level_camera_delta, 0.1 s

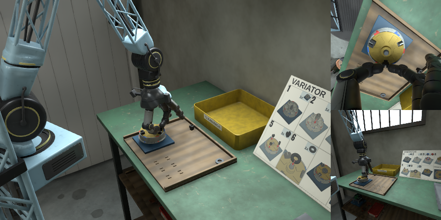R -79 684 1105, 6 100 -3, 55 0 83, 10, tips 0 -18 158, 30 109 169, 0 15 160, -30 109 169. Camera 759, -4 48 88, 100 9 0

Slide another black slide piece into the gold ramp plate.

R500500500500500500490t500502499i500500500m500496499r500501499
